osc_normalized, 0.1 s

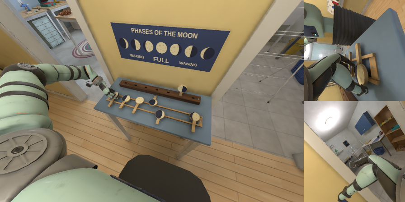R 483 -223 1317, 80 59 -5, 59 -81 -3, 81, tips 13 -10 103, 18 89 104, 3 90 105. L 459 434 828, 40 -35 -85, 65 76 0, 45, tips 13 0 104, 13 -78 106, 5 -37 62. Base. Head 20 46. Camera 139 28 1347, 54 23 -81, 34 -94 -5

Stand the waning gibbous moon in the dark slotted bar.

[0.000, 0.000, 0.000, 0.000, 0.000, 0.000, -1.00, 0.000, 0.000, 0.000, 0.000, 0.000, 0.000, 0.000, 0.000, 0.000, -0.001, 0.004, -0.015, 0.000, 0.000, 0.000, 0.07, 0.000, 0.000, 0.000, 0.000, 0.000, 0.000, 0.000, 0.000, 0.000, 0.000, 0.000, 0.000, 0.000, 0.000]
